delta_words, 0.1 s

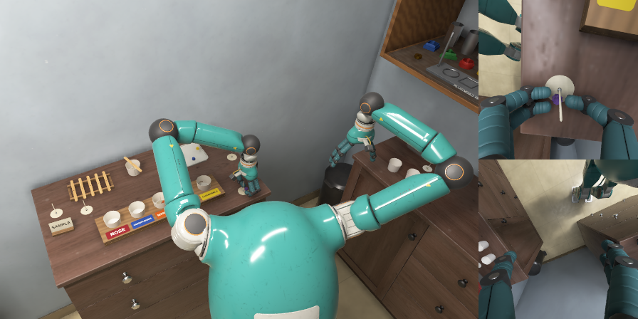R 426 890 952, 0 100 0, -99 0 -15, 126, tips 0 -75 146, 12 74 147, -12 74 147. L 66 1099 988, -1 100 0, -60 -1 80, 18, tips 0 18 129, 12 -17 131, -12 -17 130. Base. Camera 1099, 2 69 73, 100 -4 0

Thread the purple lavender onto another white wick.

R right 0 L right 0 close 2t500499500i500501500m500500500 B500500500
